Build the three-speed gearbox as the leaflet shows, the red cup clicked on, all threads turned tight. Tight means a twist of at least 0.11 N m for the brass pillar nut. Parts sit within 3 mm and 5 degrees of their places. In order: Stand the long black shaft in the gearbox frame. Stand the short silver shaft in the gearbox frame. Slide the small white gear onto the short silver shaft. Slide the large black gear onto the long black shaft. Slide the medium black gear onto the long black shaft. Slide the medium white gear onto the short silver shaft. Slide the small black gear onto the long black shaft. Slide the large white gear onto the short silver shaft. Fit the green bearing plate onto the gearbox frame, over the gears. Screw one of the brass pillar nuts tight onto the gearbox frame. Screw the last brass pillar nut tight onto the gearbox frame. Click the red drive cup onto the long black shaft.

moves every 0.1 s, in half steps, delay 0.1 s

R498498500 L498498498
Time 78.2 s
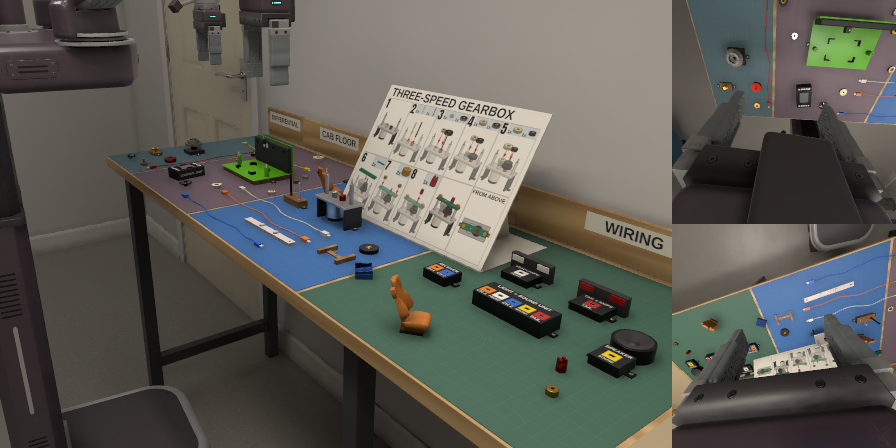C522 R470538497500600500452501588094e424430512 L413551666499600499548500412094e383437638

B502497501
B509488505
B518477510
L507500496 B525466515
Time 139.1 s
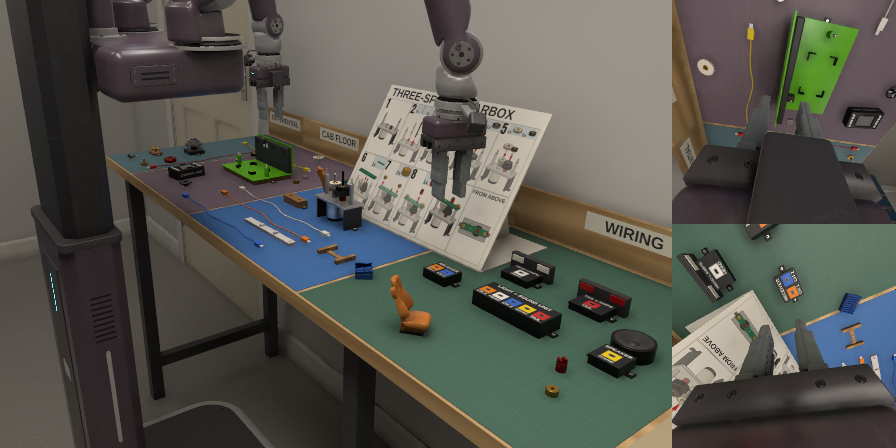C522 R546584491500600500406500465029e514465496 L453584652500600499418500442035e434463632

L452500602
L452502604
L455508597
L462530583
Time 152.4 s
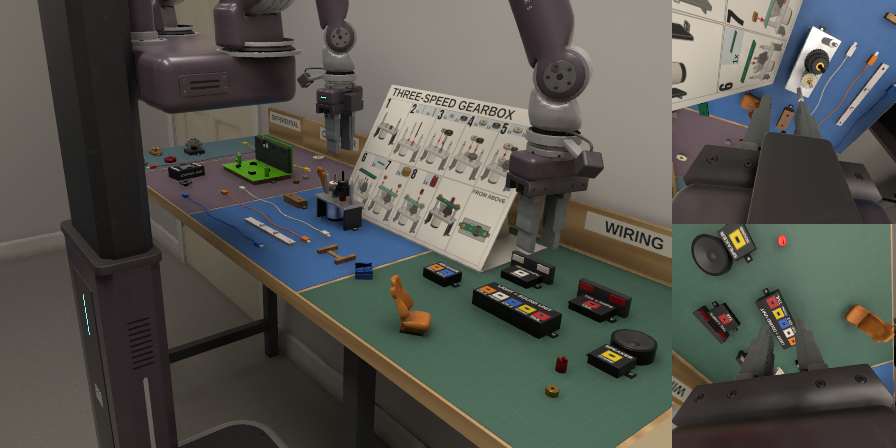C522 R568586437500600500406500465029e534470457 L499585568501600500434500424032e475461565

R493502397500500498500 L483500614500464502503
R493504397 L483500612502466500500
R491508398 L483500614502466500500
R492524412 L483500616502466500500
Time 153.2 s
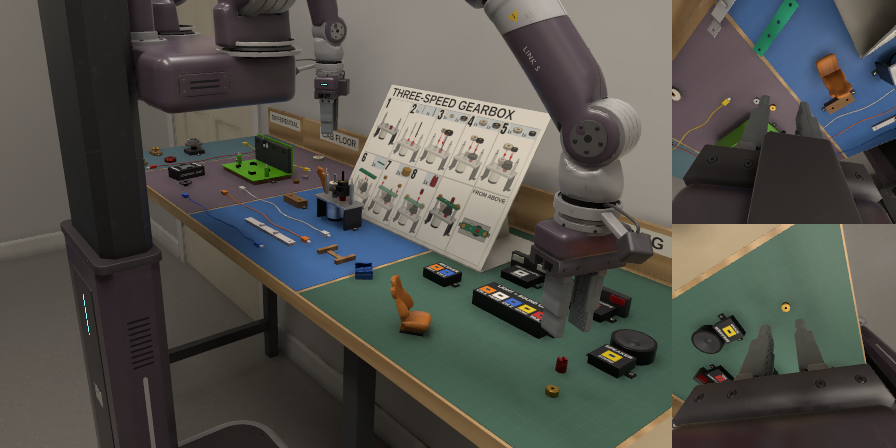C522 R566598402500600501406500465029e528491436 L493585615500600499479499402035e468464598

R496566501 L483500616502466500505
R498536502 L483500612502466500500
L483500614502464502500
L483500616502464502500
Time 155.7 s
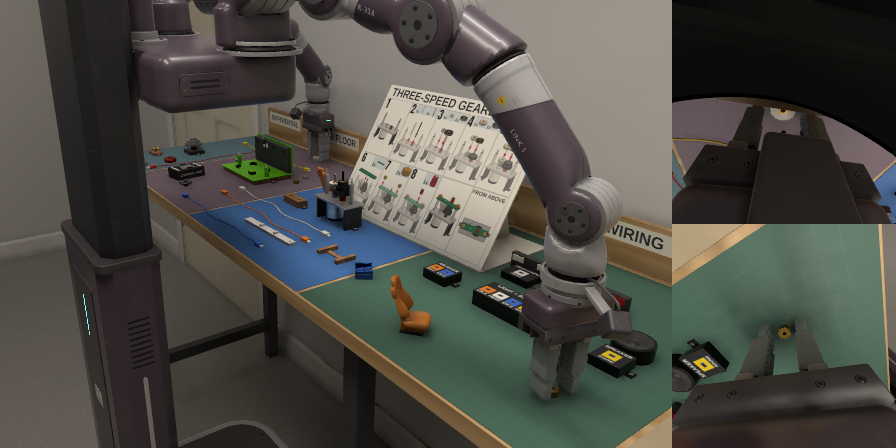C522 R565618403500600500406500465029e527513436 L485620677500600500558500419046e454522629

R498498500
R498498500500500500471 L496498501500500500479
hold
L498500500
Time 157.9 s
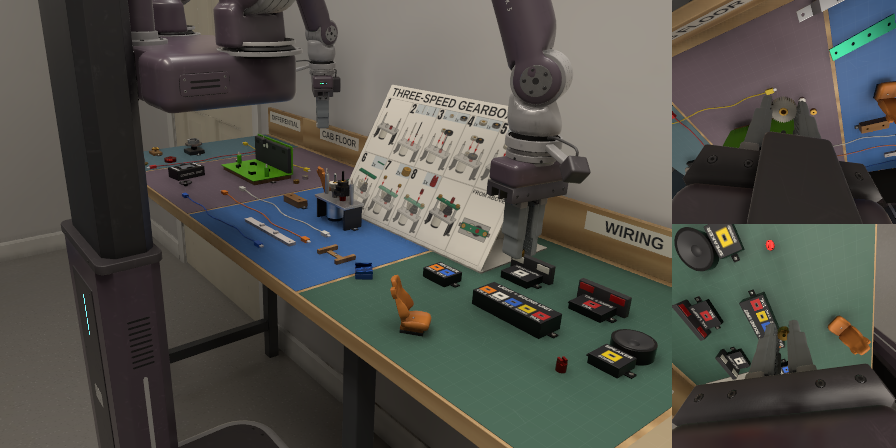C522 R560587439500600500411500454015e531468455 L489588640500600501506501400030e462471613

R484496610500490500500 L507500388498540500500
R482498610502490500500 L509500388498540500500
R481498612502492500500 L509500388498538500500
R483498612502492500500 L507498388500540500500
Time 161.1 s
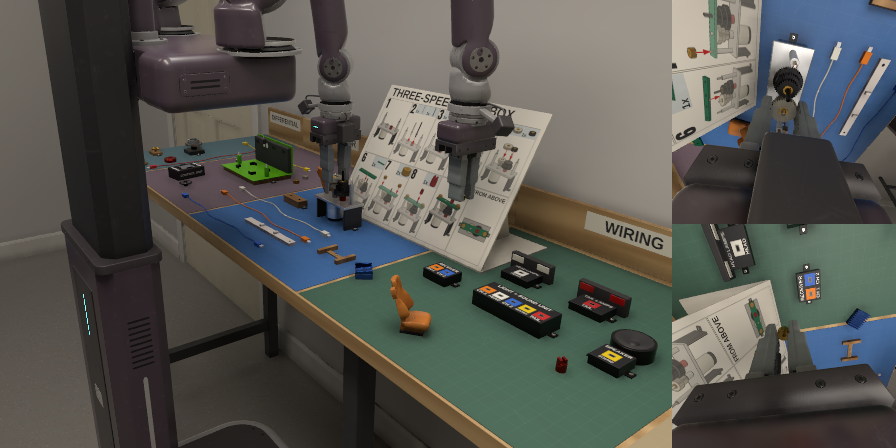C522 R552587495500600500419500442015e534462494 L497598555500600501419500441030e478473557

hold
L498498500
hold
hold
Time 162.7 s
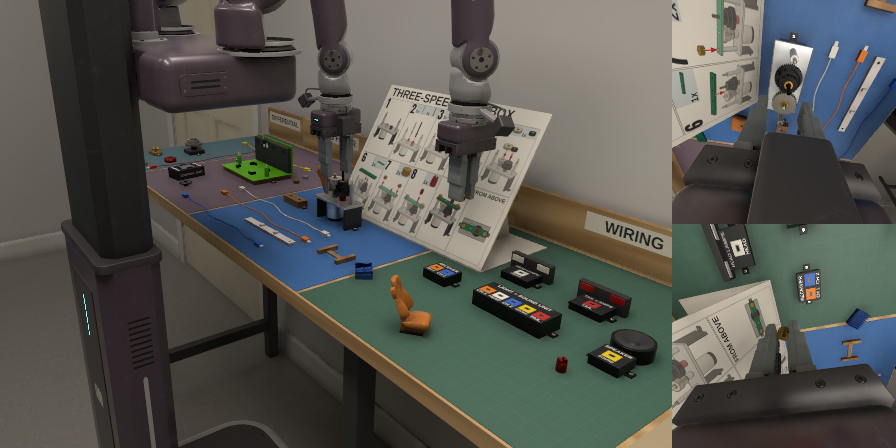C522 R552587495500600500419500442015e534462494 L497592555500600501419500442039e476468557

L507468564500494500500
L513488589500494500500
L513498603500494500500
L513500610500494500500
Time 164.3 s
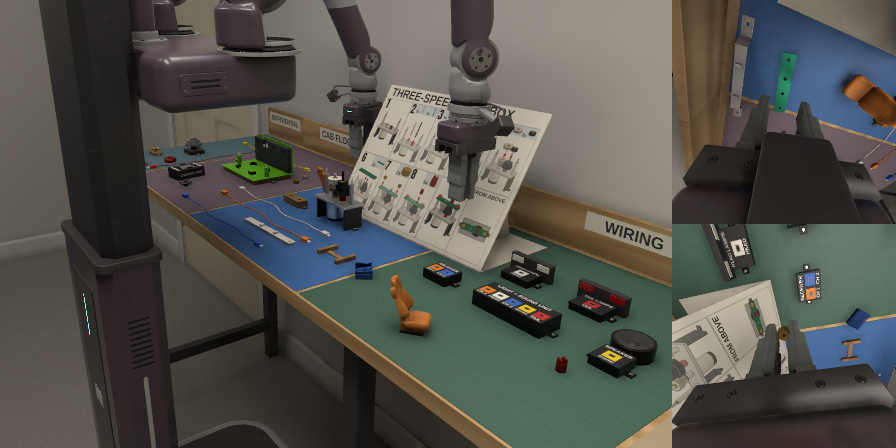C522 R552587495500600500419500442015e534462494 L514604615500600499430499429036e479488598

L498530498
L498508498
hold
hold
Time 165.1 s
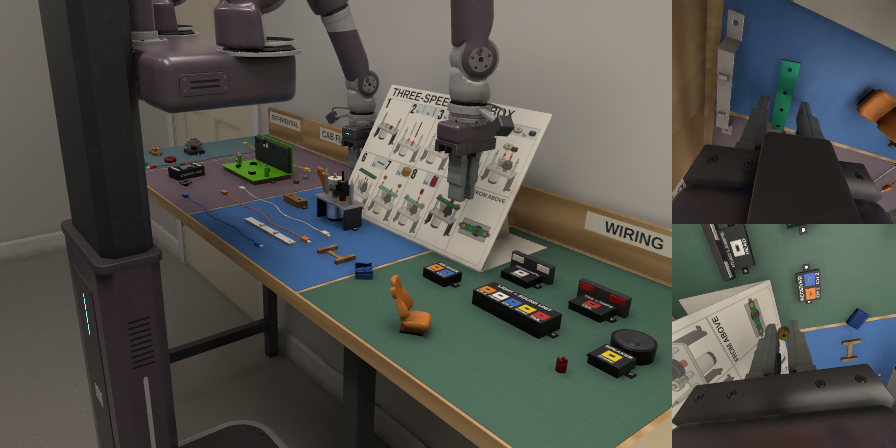C522 R552587495500600500419500442015e534462494 L513616615500600500430500428036e480499599

L496518501
L498504500
hold
L498498498500500498478
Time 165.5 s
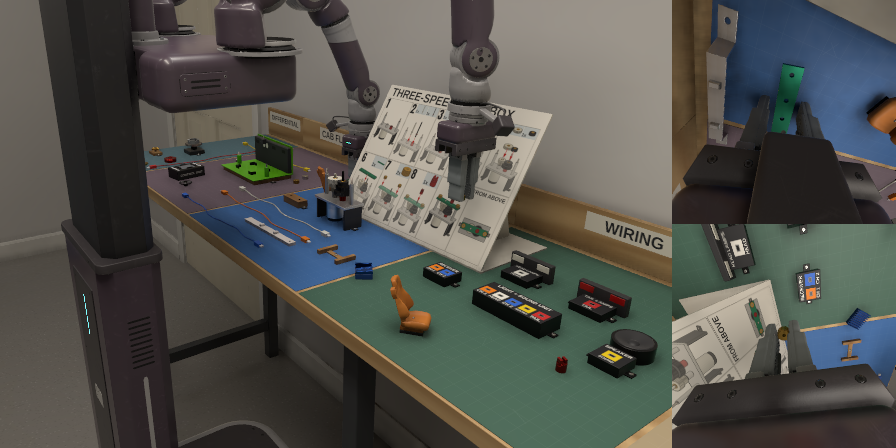C522 R552587495500600500419500442015e534462494 L513620616499600500430500428036e480503599

hold
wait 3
L496500501500500500492
hold
hold
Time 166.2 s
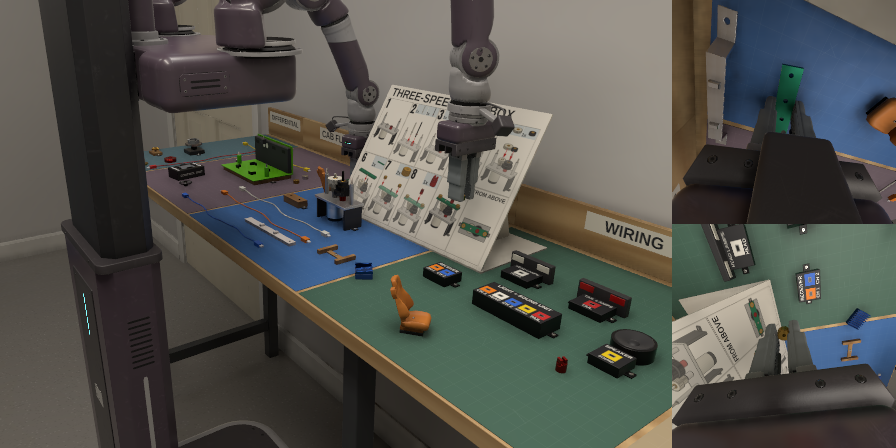C522 R552587495500600500419500442015e534462494 L513620616500600500430500428021e480503599

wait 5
L496474501
L496446501
L498416500
L495400497
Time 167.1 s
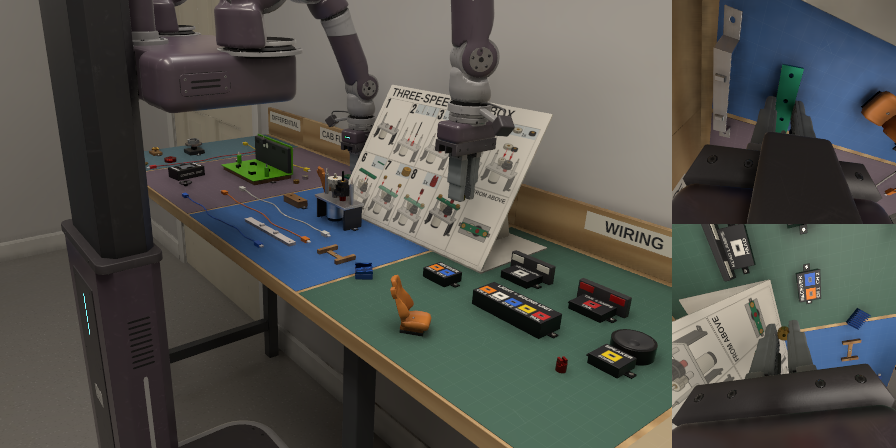C522 R552587495500600500419500442015e534462494 L513615616500600500430500428021e480498599

L490394490500502502500
L479404478500504502500
L463426461500506500500
L447454442498508500500
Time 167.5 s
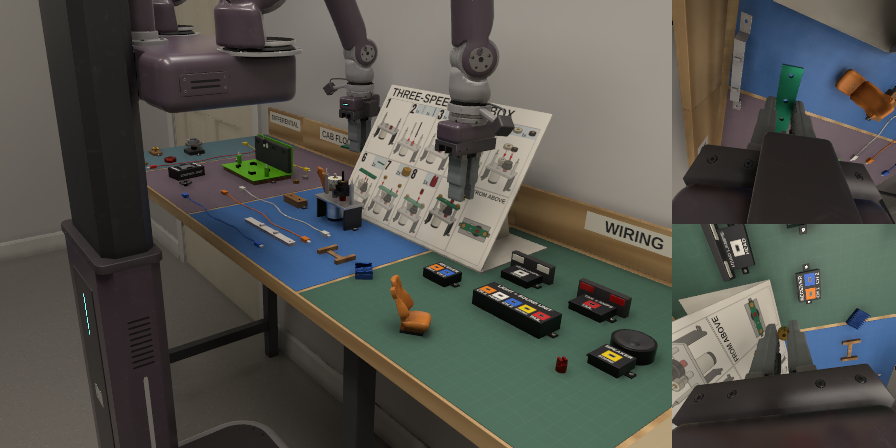C522 R552587495500600500419500442015e534462494 L511594613500600501429501429021e477478596

L445478424498508502500
L450492408498508502500
L469498400498508500500
L484500393498510500500
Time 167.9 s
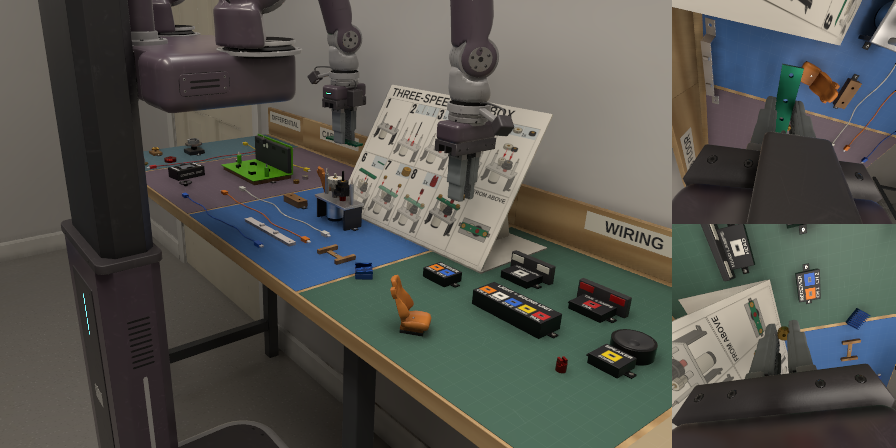C522 R552587495500600500419500442015e534462494 L501588598500600501426500433021e474467588

L498500392498510500500
L508498392498508500500
L514498393498508500500
L515500397498508498500
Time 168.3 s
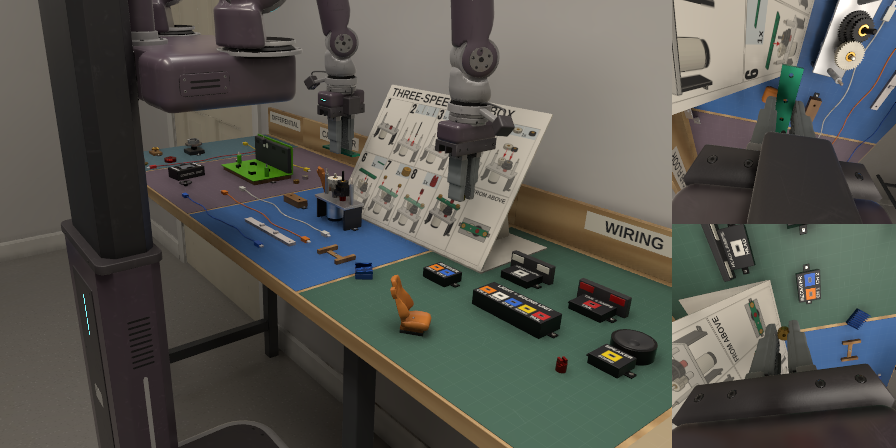C522 R552587495500600500419500442015e534462494 L500588576500600501421500438021e476465572

L513500414498506498500
L509498435
L505498464
L501498487
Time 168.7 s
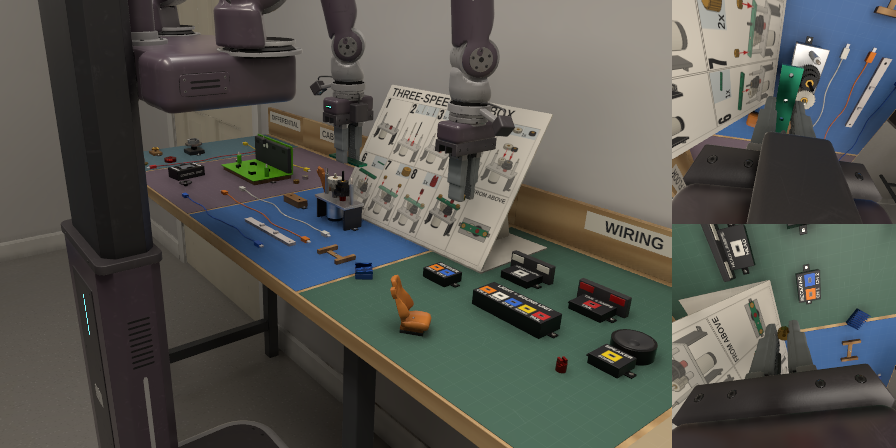C522 R552587495500600500419500442015e534462494 L504589558500600501419500442021e477466560

hold
hold
hold
hold
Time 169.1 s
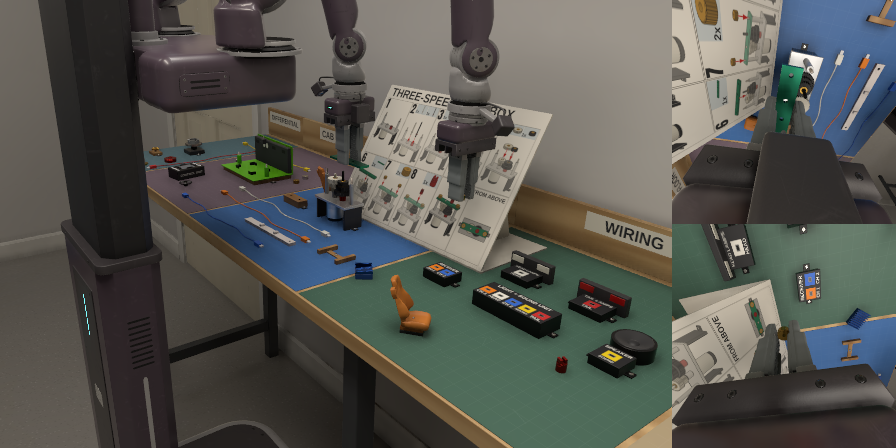C522 R552587495500600500419500442015e534462494 L504588556500600500419500442021e477466559

hold
L498498500
hold
L498498500
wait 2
L496498499
L493498497
L489500496
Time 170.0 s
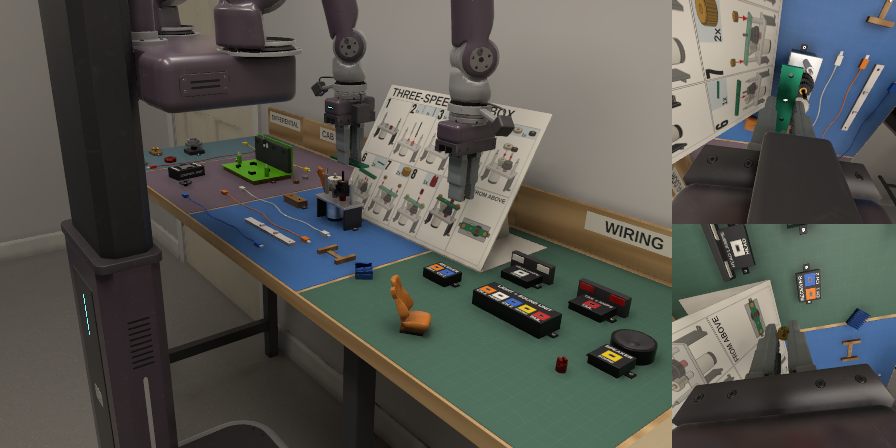C522 R552587495500600500419500442015e534462494 L504588556500600500419500442021e477466558

L489500494
L489500494
L489500494
L489500494
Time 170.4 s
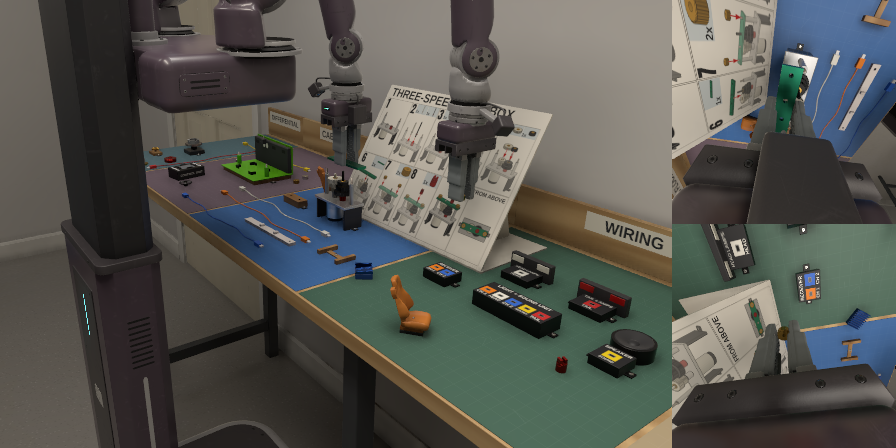C522 R552587495500600500419500442015e534462494 L502589555500600500419500442021e477466557

L489500494
L489500494
L489500494500502500500
L489502494
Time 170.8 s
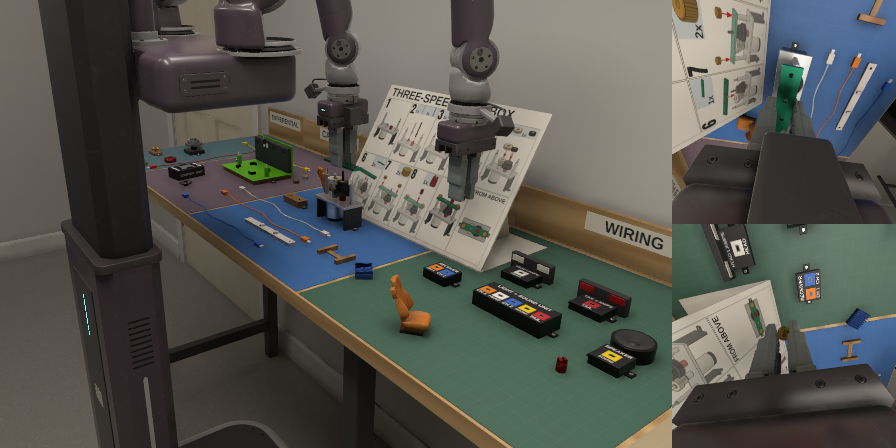C522 R552587495500600500419500442015e534462494 L500589553500600500419500442021e476466556

L489502496
L491500496
L495502497
L496504501
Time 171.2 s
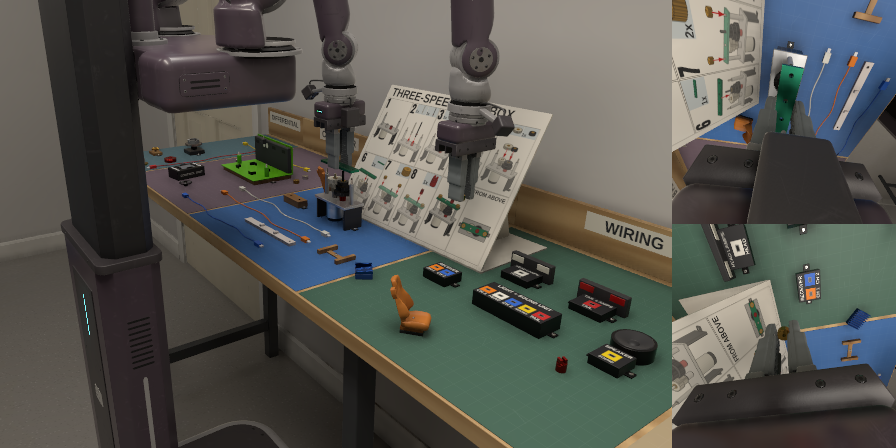C522 R552587495500600500419500442015e534462494 L499590552500600500418500442021e476466555

L496506501
L498508500
L498508500
L498508500
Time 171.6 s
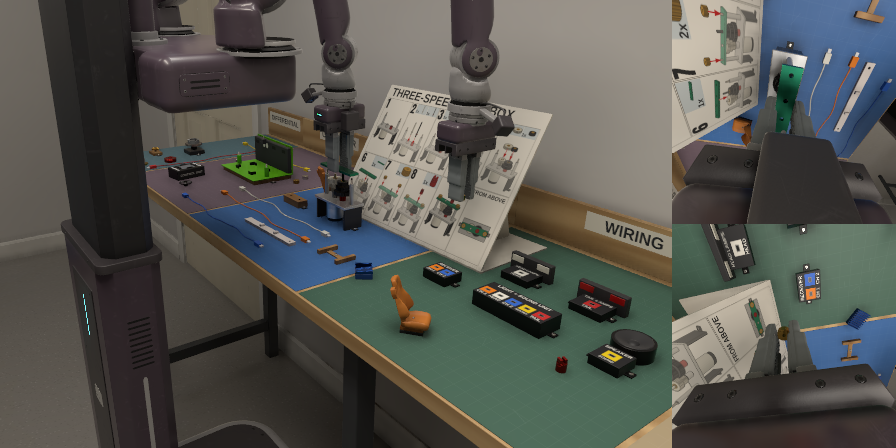C522 R552587495500600500419500442015e534462494 L499592552500600500418500442021e476468555

L498508500
L496508501
L496508501
L496508501
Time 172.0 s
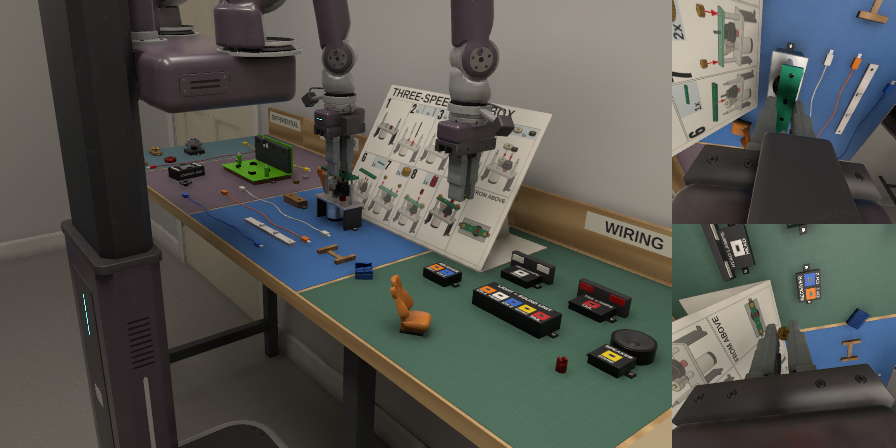C522 R552587495500600500419500442015e534462494 L499594552500600500418500442021e477469555

L498508500
L498508500
L498508500
L496506501
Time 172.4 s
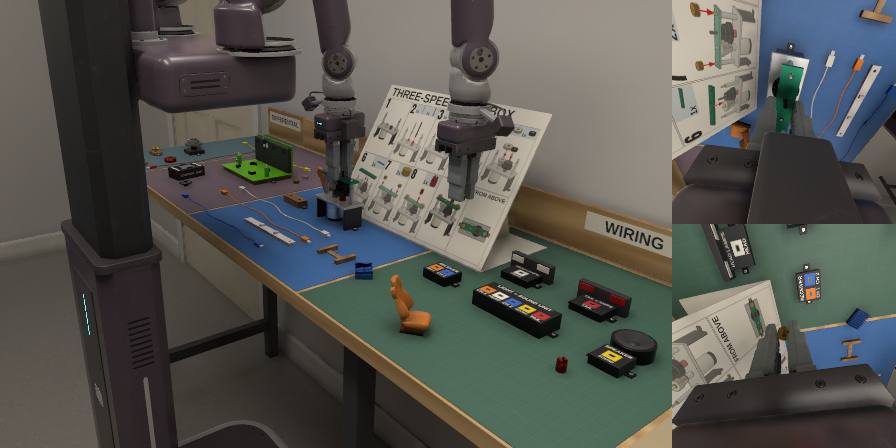C522 R552587495500600500419500442015e534462494 L499596552500600500418500442021e478471555

hold
hold
L498498500
hold
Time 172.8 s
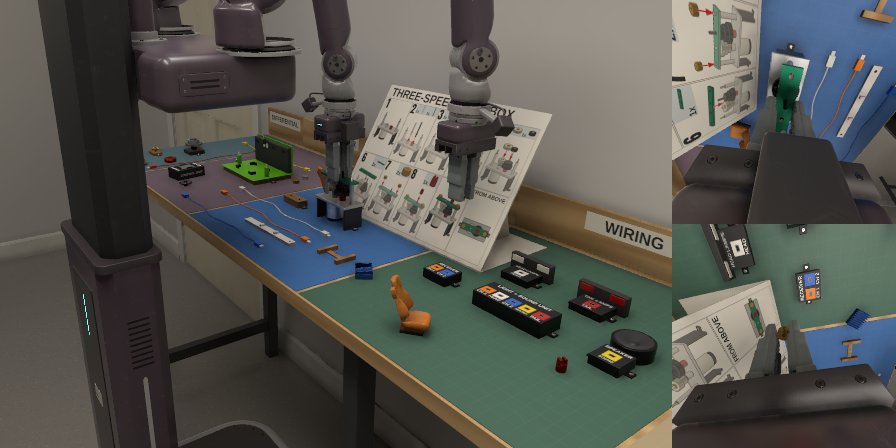C522 R552587495500600500419500442015e534462494 L499596552500600500418500442021e478472555

hold
hold
L496498501500500500511
hold
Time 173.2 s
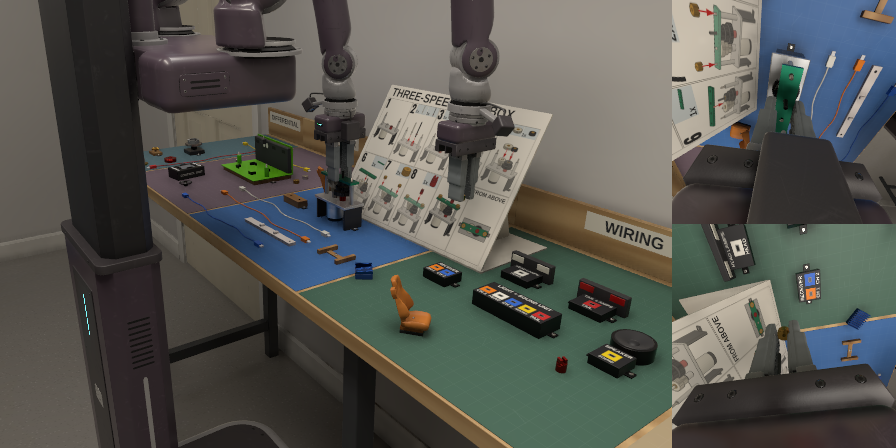C522 R552587495500600500419500442015e534462494 L499596552500600500418500442021e478472555

hold
hold
L498498500
L498482500500498500500
L496458501500496500500
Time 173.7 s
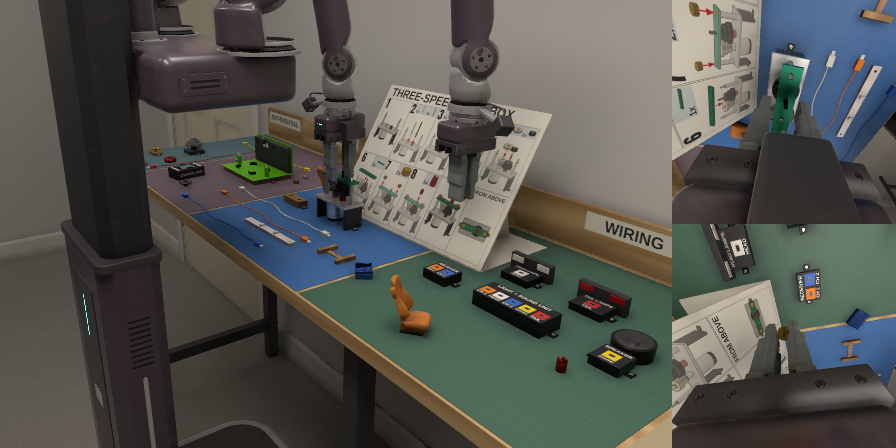C522 R552587495500600500419500442015e534462494 L499596552500600500418500442032e478472555

R484498513 L493450506500486500500
R468496531 L491454514500472500500
R449496551 L487468527500464500500
R436498566 L484484540500460500500
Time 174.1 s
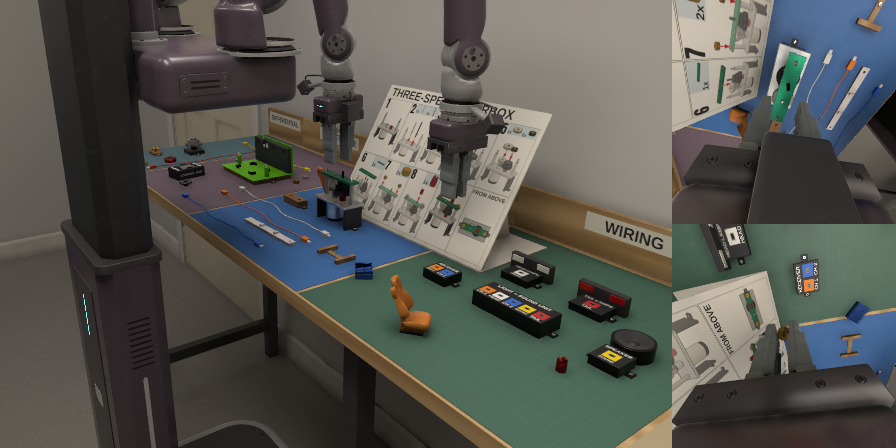C522 R548586499500600500419500442015e533461497 L498586554500600500428500431032e475464557

R429498572e466496564 L481494545500460500500e499496516
R426498575e479498535 L481498545500462500500e496494529
R425498573 L482498543500464500500
R426498575 L481498545500462500500
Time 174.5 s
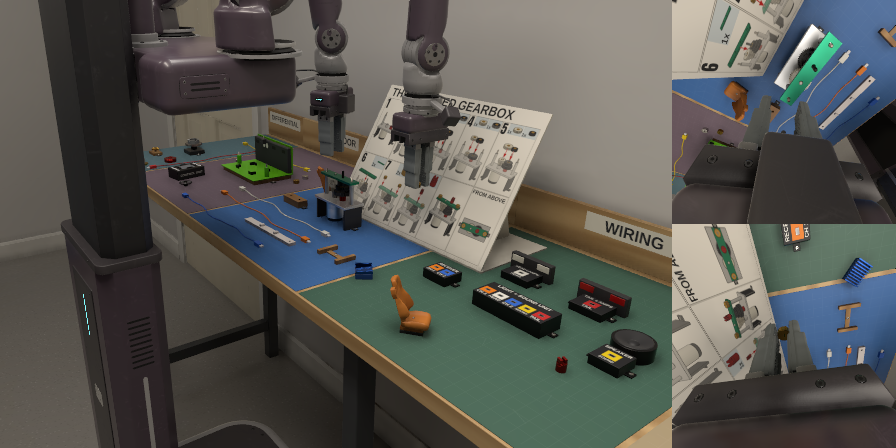C522 R534587515500600500419500442015e527460510 L495585563500600500450500413032e473461563

R428496576 L479498545500462500500
R430496576 L481498545500462500500
R430498574 L481498545500462500500
R431498572 L481500545502462500500
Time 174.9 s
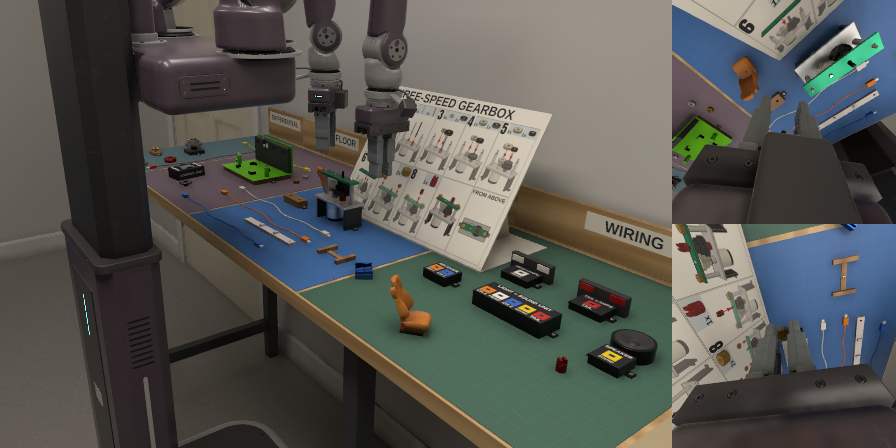C522 R518587531500600500419500442015e515460526 L491585573500600500477500403032e472460570

R443502559 L480500543502462500500
R460508543 L482498543500462500500
R478508523500500500500 L482498543500462500500
L482498543500462500500
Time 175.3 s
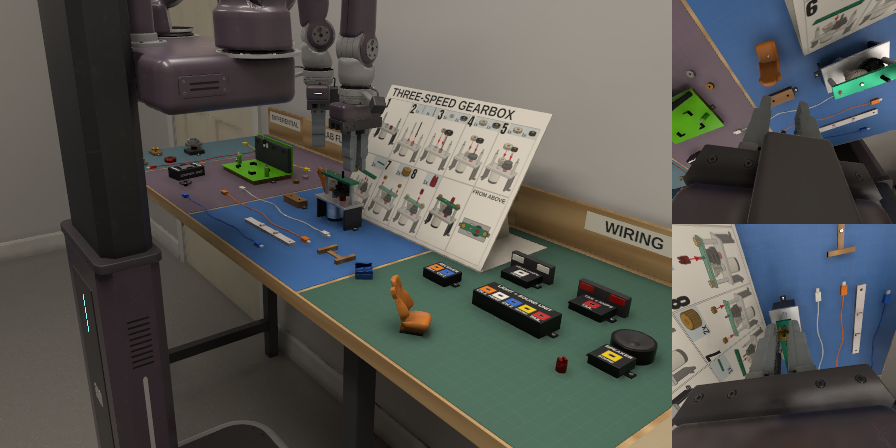C522 R507588543500600500419500442015e504461537 L487585582500600500506500400032e470460577

L482498543502462500500
Re471508457 L482498543502462500500
Re469508458 L480500543500462500500
Re469508458 L481500545500462500500
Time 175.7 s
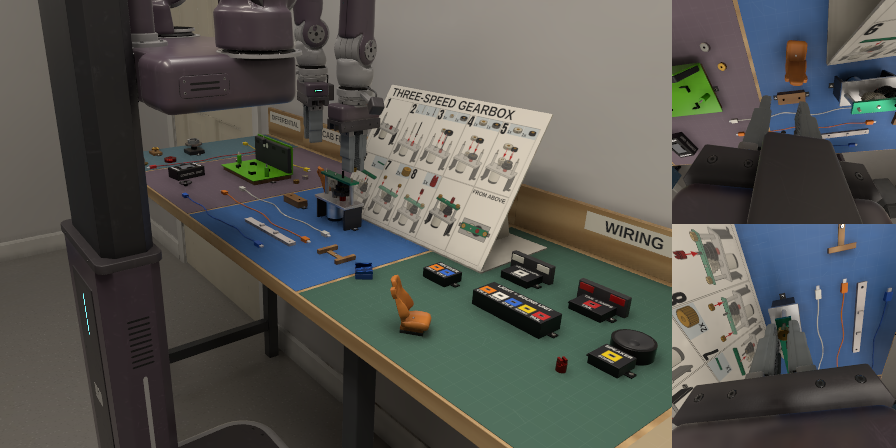C522 R507588543500600500419500442015e503462538 L484585592500600500534500406032e468460584

Re469508458 L481498545500462500500
Re469508458 L483498544500462500500
Re469508458 L482498543500462500500
Re469508458 L480498541502462502497
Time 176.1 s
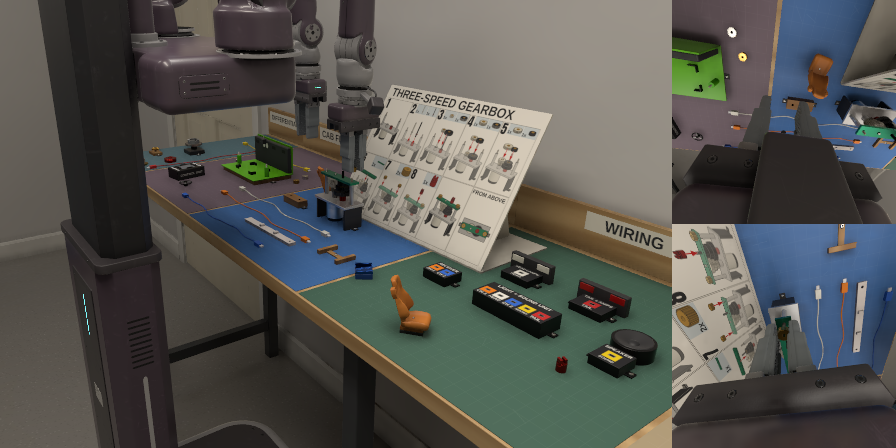C522 R507588543500600500419500442015e503462538 L480585601500600499559499419032e464460592

Re469508458 L480498543502462500497
Re469508458 L482500543500462500500
Re469508458 L482504543500462500500
Re469508458 L484508542502462500500
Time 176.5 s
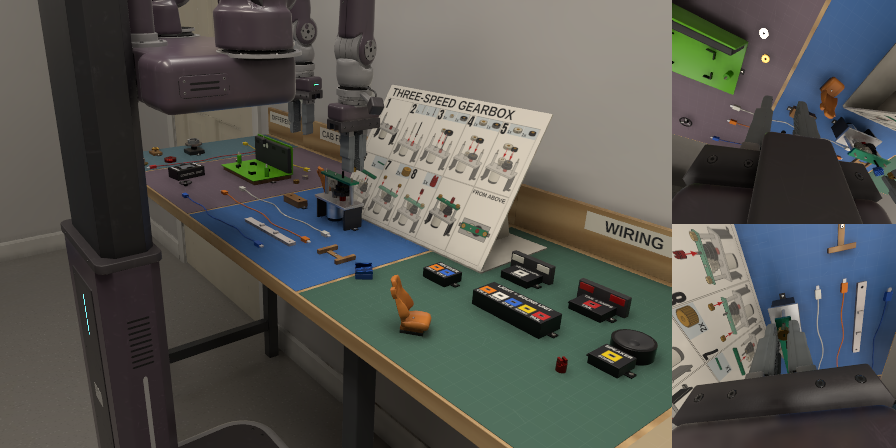C522 R507588543500600500419500442015e503462538 L476585611500600500580500440029e461460599

Re469508458 L485516536502464500500
Re469508458 L486524531500464500500
Re469508458 L489534525500462500500
Re469508458 L493540518502462500500
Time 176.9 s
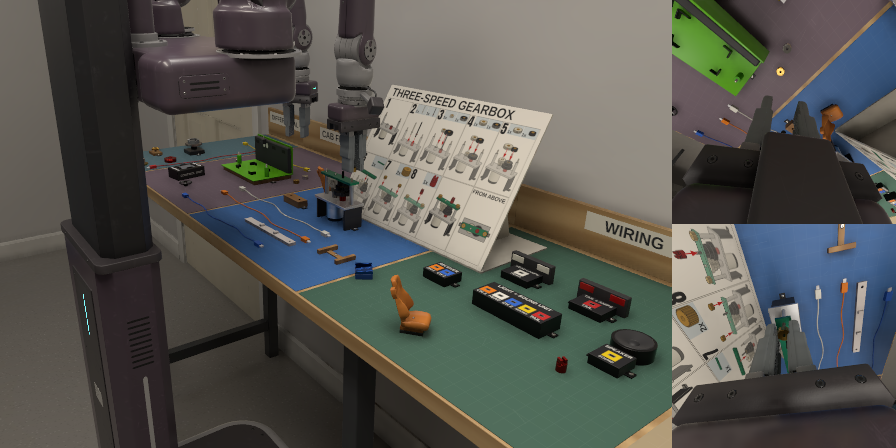C522 R507588543500600500419500442015e503462538 L473590618500600500593500464029e459464605

Re469508458 L496542509502462500500
Re469508458 L496544503500462500500
Re469508458 L498544498500462500500
Re469508458 L498544498502462500500
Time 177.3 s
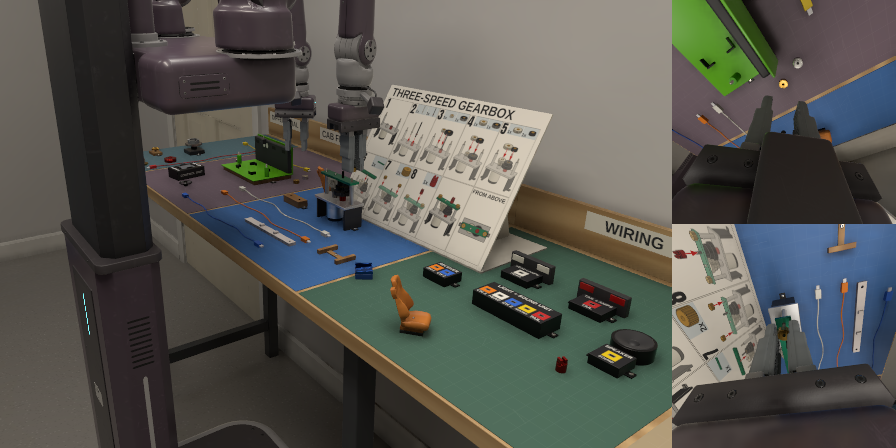C522 R507588543500600500419500442015e503462538 L473600620500600500600500492029e461473609

Re471508457 L500546498502472498500
Re471508457 L500550498500484498500
Re471508457 L498534498500494500500
Re471508457 L498514498
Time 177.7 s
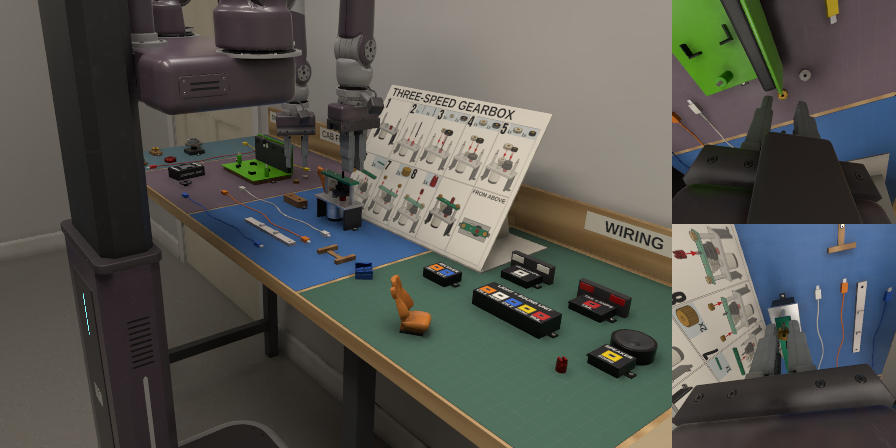C522 R507588543500600500419500442015e503461538 L472610620500600500600500510029e463483611

Re471508457
Re471508457
Re471508457
Re471508457
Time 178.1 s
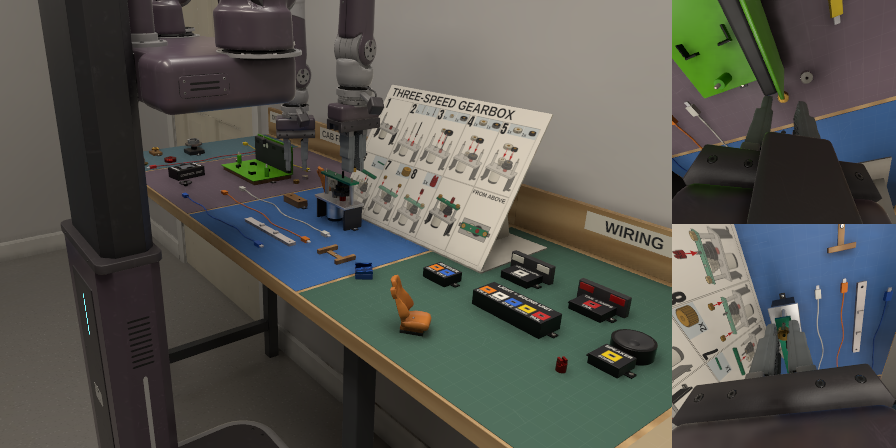C522 R507588543500600500419500442015e503462538 L472611620500600500600500510029e463485612

Re471508457
Re471508457
Re471508457 L500498498
Re471508457
R502498498
Re471508457 L500498498
Re471508457
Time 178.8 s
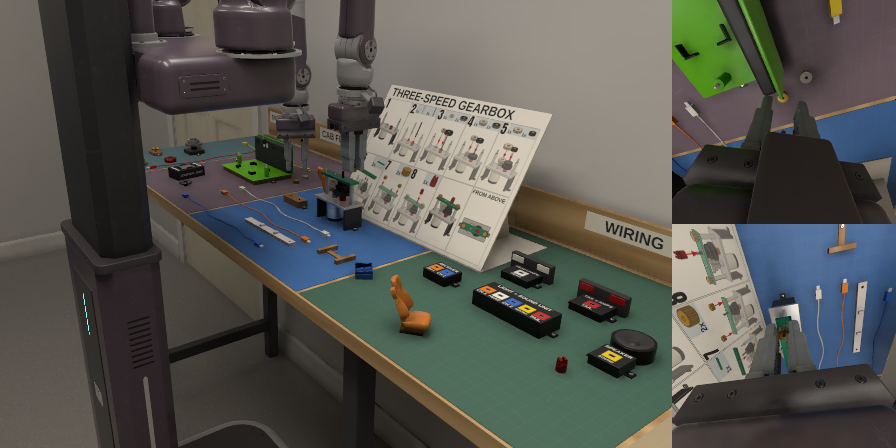C522 R507588543500600500419500442015e503461538 L472611620500600500600500510029e463484612

R498500498
L500498498
R498504498
R498508498
R498510500
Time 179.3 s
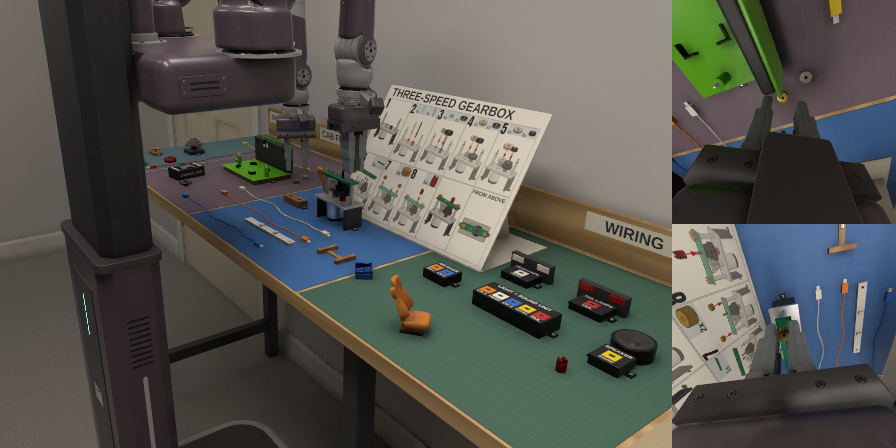C522 R507589543500600500419500442015e503462538 L473611620500600500600500510029e464484611

R498510500
R498510498
R498508498e508508509 Le500500498
R498506498
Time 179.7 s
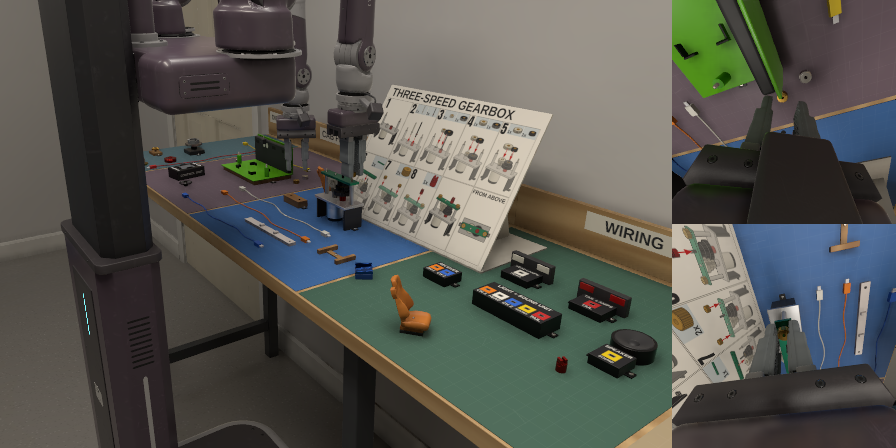C522 R507591544500600500419500442015e504464540 L473611620500600500600500510029e463484611

R500506498
R500506498
R500506498
R498504498
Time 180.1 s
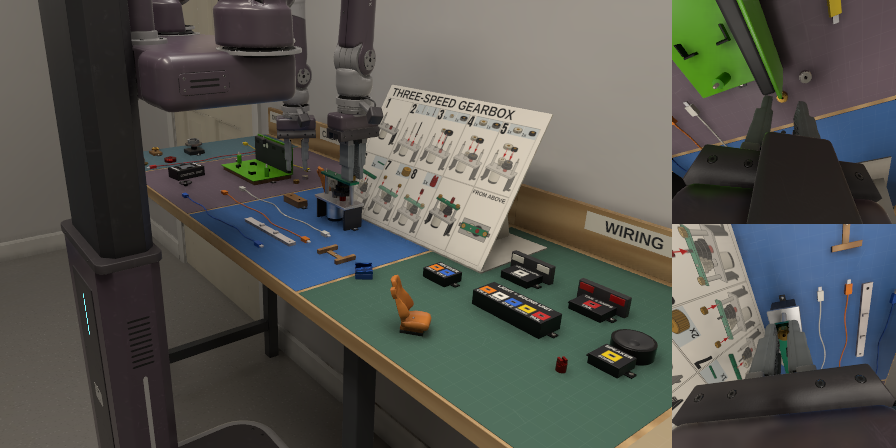C522 R507593544500600500419500442015e505466541 L473611620500600500600500510029e463485611

hold
hold
R498504498500546500500
R498504498500592500500
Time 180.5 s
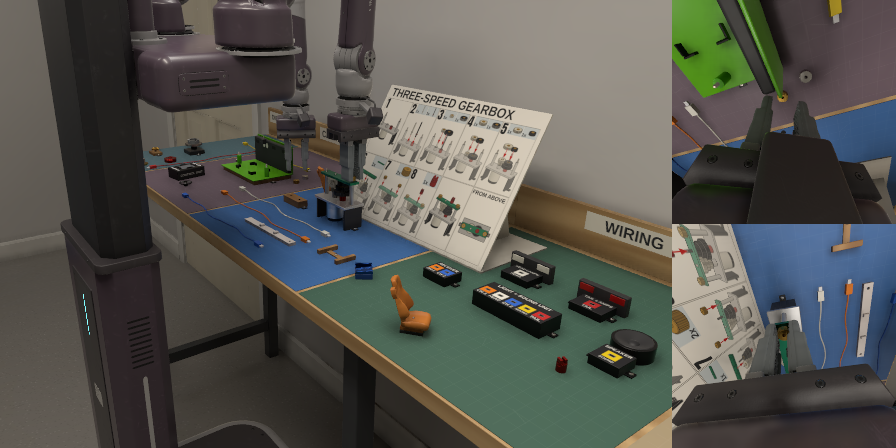C522 R507593544500600500419500442015e504466541 L473611620500600500600500510029e463485611

R500502498500612500500
R500502498500614500500
R500502498500612498500
R500502498500614498500
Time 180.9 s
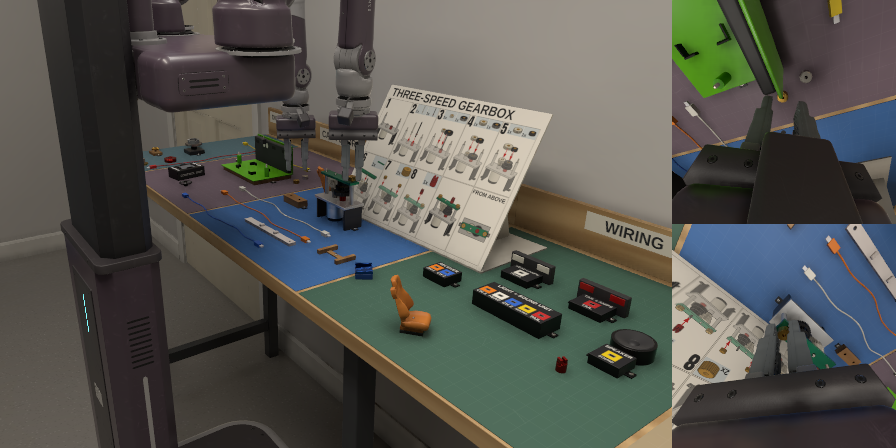C522 R507593544500600500401500512015e503466539 L472611620500600500600500510029e463485611

R500502498500614500500
R500502498502614500500
R500502498500612498500
R500500498500612498500e503502505
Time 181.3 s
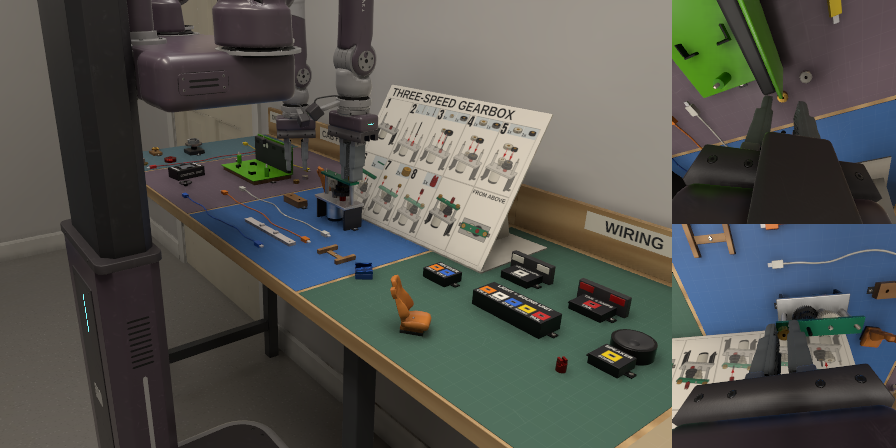C522 R507593544500600500442500581015e501467536 L473611620500600500600500510029e463485611

R500500498500612498500e500502500
R502500498500610498500e500502498
R502500498500610498500e500502500
R501500496500612498500e500502500
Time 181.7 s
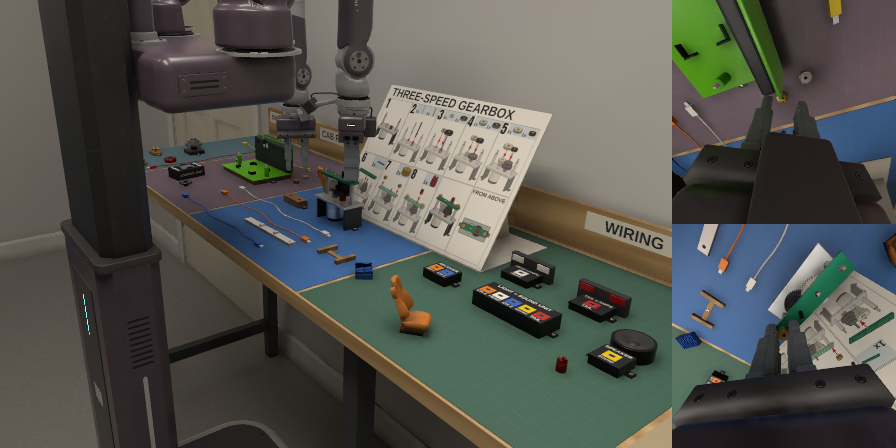C522 R507593544500600500520500598015e501467536 L473611620500600500600500510029e463485611

R501500496500610498500e500502500
R501500496500612498500e500500502
R501500496500612498500e500500502
R499498496500612498500e500500502
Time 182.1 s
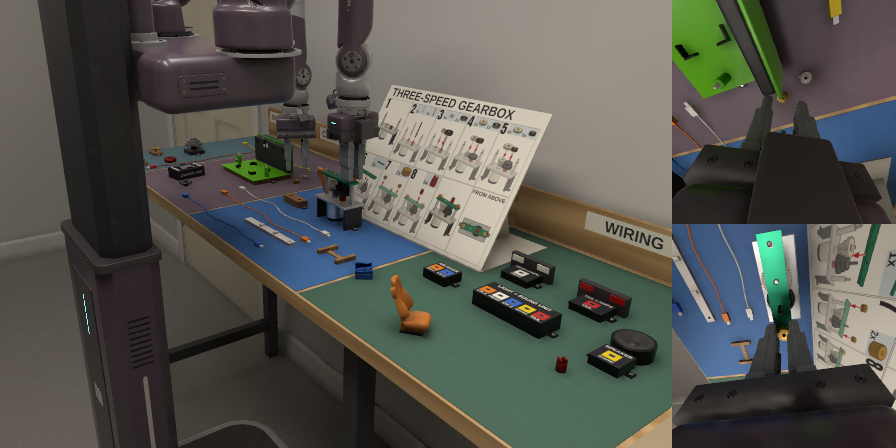C522 R507593544500600500585500553015e501467536 L473611620500600500600500510029e463485611

R499498496500610498500e500500502
R499498496500602498500e500500502
R499498496500564498500e502500502
R499498496500522500500e521498530
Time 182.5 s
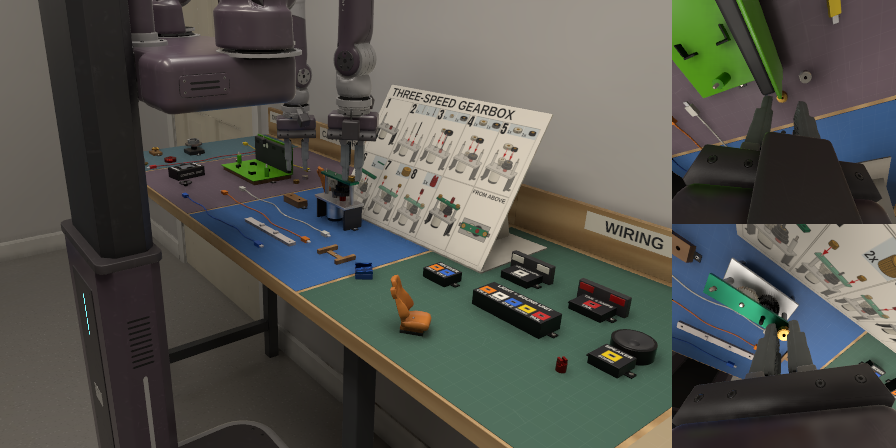C522 R507593544500600501597500475015e501467536 L473611620500600500600500510029e463485611

Re521498530
Re521496530
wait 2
R499498496500502500510
R499498496500502500508
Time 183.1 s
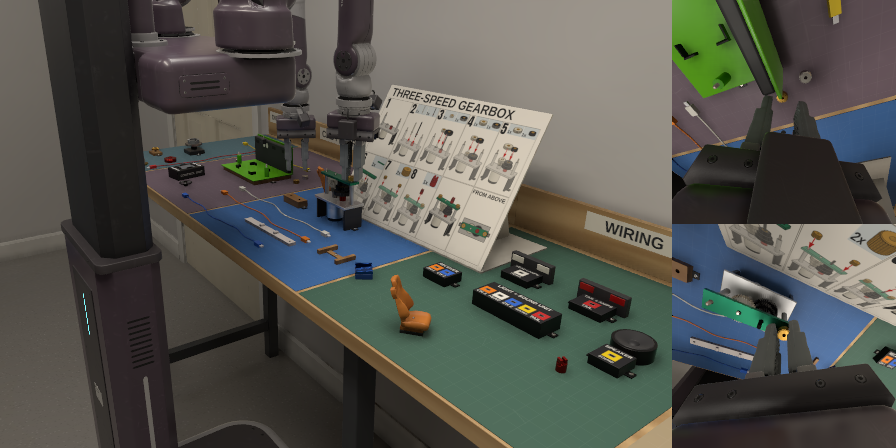C522 R507593544500600501594500466015e501467536 L473611620500600500600500510029e463484611

hold
hold
R498500498500492500500
R497500496500454500500
